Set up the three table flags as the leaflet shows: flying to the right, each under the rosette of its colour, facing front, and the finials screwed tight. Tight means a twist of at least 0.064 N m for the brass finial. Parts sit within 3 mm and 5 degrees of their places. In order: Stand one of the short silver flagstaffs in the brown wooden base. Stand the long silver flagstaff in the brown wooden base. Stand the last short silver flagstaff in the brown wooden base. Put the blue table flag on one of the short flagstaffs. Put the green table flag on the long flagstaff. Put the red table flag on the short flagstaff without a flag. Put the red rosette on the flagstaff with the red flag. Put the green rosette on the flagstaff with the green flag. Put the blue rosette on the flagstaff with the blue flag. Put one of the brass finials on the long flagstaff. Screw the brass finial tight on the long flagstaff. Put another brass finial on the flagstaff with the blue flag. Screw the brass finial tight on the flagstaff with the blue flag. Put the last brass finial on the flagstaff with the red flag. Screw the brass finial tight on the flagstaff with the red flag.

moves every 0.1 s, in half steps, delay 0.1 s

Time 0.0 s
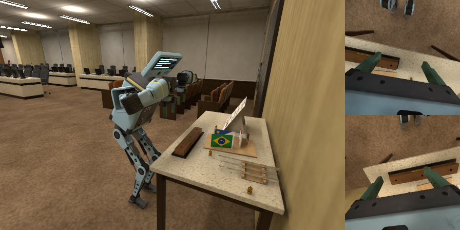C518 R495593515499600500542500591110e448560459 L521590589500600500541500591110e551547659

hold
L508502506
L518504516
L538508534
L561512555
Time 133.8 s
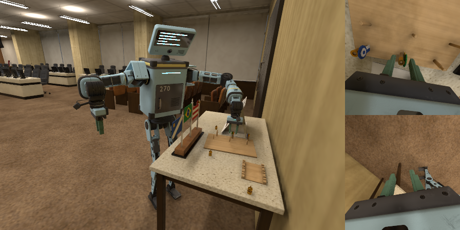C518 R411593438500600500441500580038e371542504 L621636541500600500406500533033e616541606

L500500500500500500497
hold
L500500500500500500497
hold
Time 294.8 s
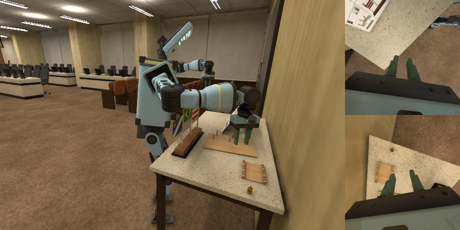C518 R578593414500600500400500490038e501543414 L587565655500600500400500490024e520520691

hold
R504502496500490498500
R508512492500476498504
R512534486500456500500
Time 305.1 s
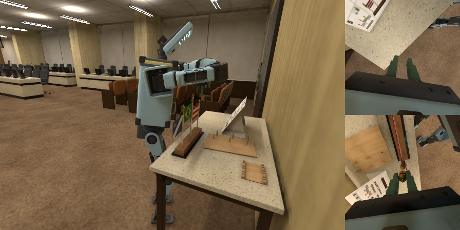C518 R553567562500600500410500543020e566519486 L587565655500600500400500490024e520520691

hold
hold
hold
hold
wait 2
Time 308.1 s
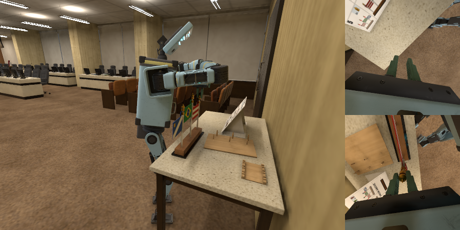C518 R554572561500600501410500543020e566522486 L586565655500600500400500490024e520520691

R500494500
R502490500
R502490500
hold
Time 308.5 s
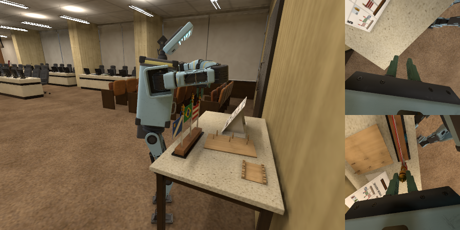C518 R554571561500600501410500543020e566521486 L587565655500600500400500490024e520520691

hold
hold
R496502498
R494504498
R496506500
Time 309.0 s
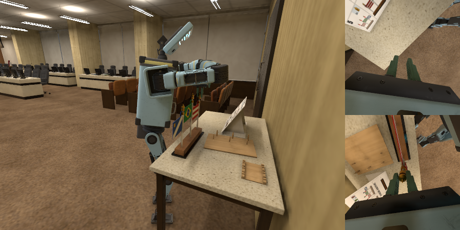C518 R553571561500600501410500543020e566522485 L587565655500600500400500490024e520520691

R500506502
R502504502
hold
hold
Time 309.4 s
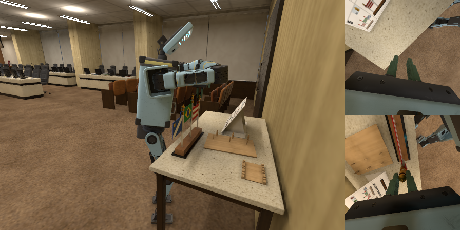C518 R553572561500600501410500543020e566522486 L587565655500600500400500490024e520520691

hold
R500502500
R502504502
R502504502
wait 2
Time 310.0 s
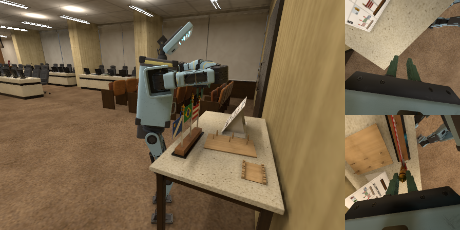C518 R554572562500600501410500543020e566522486 L587565655500600500400500490024e520520691

R500496500
R500490500
R500490500
R500494500
hold
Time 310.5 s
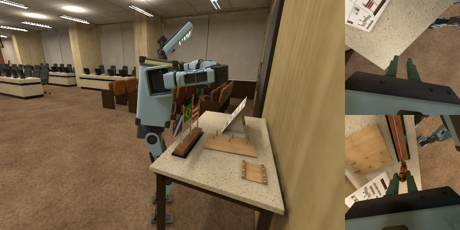C518 R554571562500600501410500543020e566522486 L587565655500600500400500490024e520520691

hold
hold
R496502496
R494504494
R496506496
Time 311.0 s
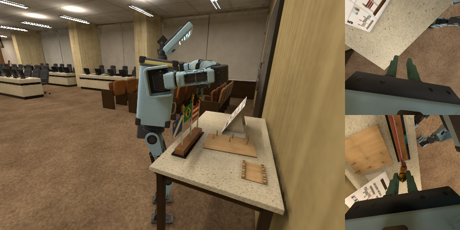C518 R553571561500600501410500543020e566522485 L587565655500600500400500490024e520520691

R500506500
R502504502
hold
hold
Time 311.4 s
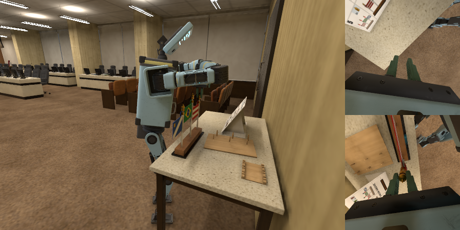C518 R553572561500600501410500543020e566522485 L587565655500600500400500490024e520520691

hold
R500502500
R502504502
R502504502
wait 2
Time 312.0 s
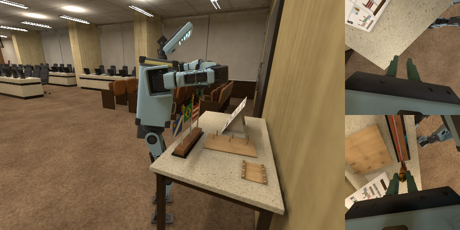C518 R553573561500600500410500543020e566523486 L587565655500600500400500490024e520520691

hold
R500502500
R502504502
hold
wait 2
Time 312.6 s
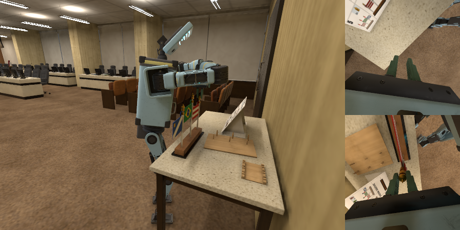C518 R554573562500600501410500543020e566523486 L587565655500600500400500490024e520520691

R500504500500548500500e498488502
R498504500500598500500
R498504500500618500500
R500504500502620500500
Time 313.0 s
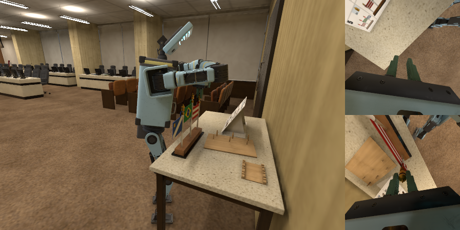C518 R553573562501600500447501585020e566520486 L587565655500600500400500490024e520520691

R500504500502620500500e496480500
R500502500502618502500
R500502502502618502500
R500502502502620500500e496478500
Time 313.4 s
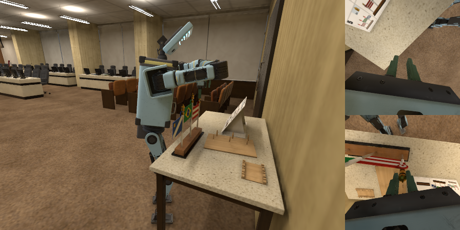C518 R553573562501600500522500598020e565517486 L587565655500600500400500490024e520520691

R500502500502620500500
R500502500502618500500
R502502500502618500500e494478500
R502502502502618500500
